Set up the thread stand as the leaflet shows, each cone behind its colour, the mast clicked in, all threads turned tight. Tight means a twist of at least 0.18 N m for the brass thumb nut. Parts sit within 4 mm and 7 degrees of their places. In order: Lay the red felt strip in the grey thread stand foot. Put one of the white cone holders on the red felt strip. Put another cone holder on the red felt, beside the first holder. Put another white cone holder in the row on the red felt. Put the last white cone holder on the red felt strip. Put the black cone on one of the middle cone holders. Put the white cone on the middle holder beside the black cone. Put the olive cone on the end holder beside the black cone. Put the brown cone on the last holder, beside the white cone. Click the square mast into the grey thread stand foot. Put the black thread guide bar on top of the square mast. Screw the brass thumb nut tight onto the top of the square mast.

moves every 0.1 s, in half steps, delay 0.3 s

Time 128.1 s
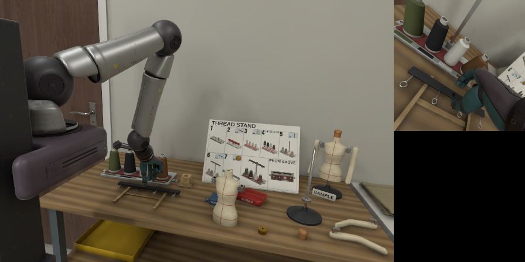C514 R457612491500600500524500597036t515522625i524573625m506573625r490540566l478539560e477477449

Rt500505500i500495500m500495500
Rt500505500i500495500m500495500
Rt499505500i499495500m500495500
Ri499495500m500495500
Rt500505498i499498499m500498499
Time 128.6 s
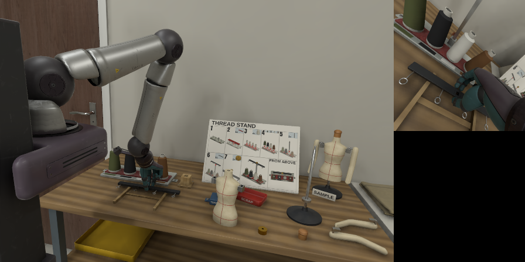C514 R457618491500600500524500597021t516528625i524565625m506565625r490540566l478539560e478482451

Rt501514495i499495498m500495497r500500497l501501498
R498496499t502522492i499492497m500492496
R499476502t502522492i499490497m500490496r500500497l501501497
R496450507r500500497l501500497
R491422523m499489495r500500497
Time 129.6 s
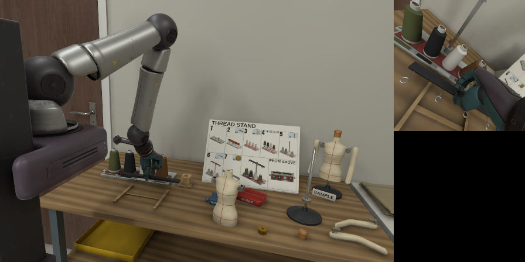C514 R455605495500600500524500597014t515532624i524562625m506562625r490540561l479540555e473472450

R472380577l500501498
R473380575
R473380575500498500500r499501499l500501498
R473380575
R474380578500498500500
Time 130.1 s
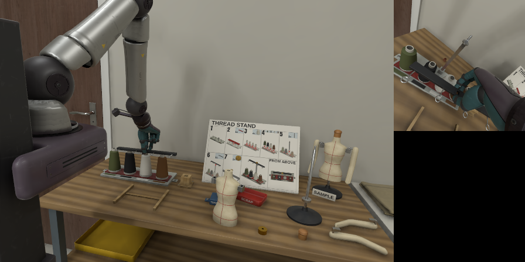C514 R450582510500600500523500597014t515532624i523562625m506562625r490541557l478541552e455451447

R475386581r500501499
R475404588500498500500
R476428591
R482466580
R488496563
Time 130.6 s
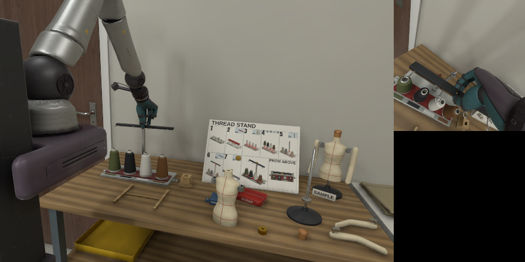C514 R445559526500600500522500598014t515532624i523562625m506562625r490542556l478542551e431439444

R493510538
hold
hold
hold
hold
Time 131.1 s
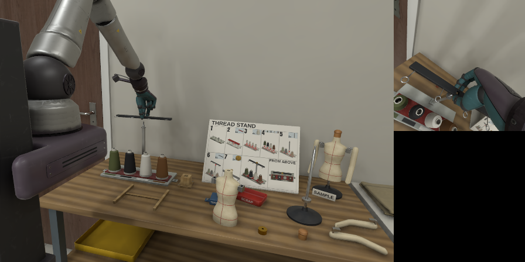C514 R442554540500600499521501598014t515532624i523562625m506562625r490542556l478542551e419442449

R503510495503498502500
R505518491504498505500
R505524491504498505500
R504522493
R500522496
R499524497
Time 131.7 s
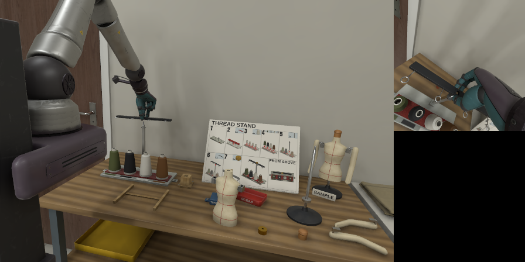C514 R441556540499600500520500598014t515532624i523562625m506562625r490542556l478542551e422443450

R501524498
R502524497
R504520498
R502516497
R500514496
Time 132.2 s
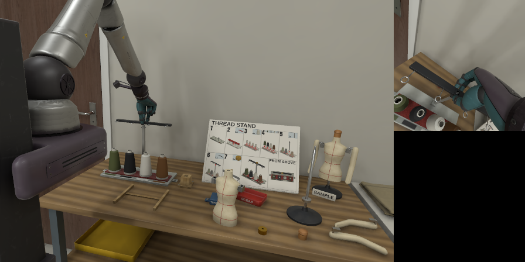C514 R442561539498600501520499598014t515532624i523562625m506562625r490542556l478542551e426445452

R501508498
hold
hold
R501498498t501515495i499492497m500493497
Rt500505499i500497499m500498499
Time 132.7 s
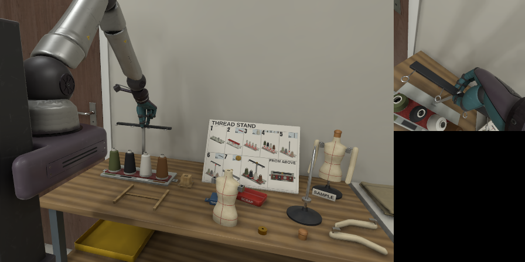C514 R442564539498600502520499598014t516532624i523562625m506562625r490542556l478542551e428447453

Rt500499500i500501500m500501500
R502494497t500497500i500503500m500503500
R502476497t500495500i500505500m500505500
R506458494t500483500i500517500m500517500r500500503l500498504
R521452485i500515500m500515500r500499504l500499503
R545460469500502500500t500488500r500498507l501498506
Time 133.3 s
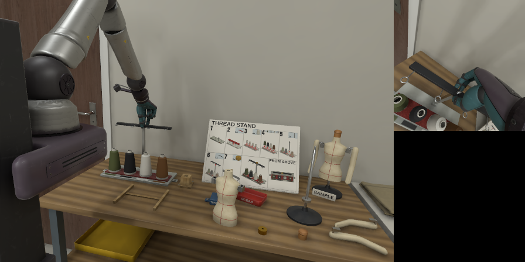C514 R442564539498600501520499598018t516530624i524564625m506564625r490542556l478542551e428447453

R578472449r500500504
R604484432500504500500t500499500r500500504l500500503
R620494421500504500500r500500502l500500502
R625498417500506500500r500500502l500500502
R626504415500506500500r500500502
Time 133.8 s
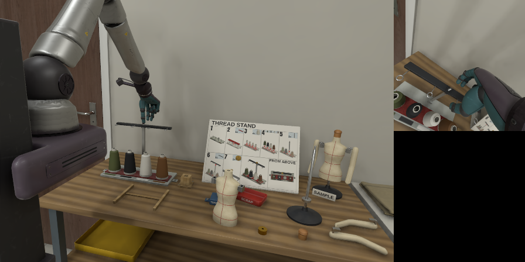C514 R447557536498600502521499598051t515514625i524580625m506580625r490541562l479540556e430442447

R624510414500506500500
R624516414500506500500r500499501
R623522413500506500500
R620530413500508500500
R618536412500508500500
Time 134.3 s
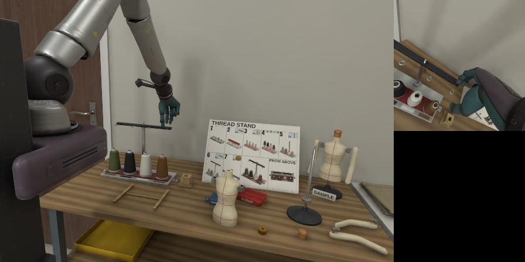C514 R472557520499600502524499597051t515513625i524580625m506580625r490541565l478540559e452440435

R615544413500508500500
R614548415500508500500
R612556415498508499500
R609560416498508499500
R608564418500508500500
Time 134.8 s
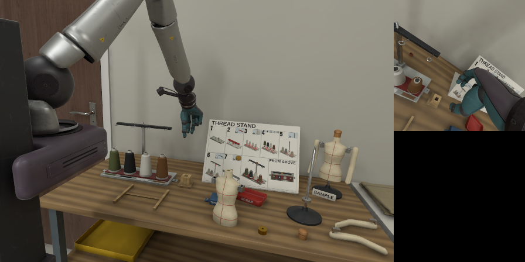C514 R497563503499600501529499596051t515513625i524580625m506580625r490540566l478540559e471445420

R609564421500508500500e567566443
R612562423501508498500e560568447
R613560425499508497500e553568455
R614558426499508497500e547570456
R617554426500508500500
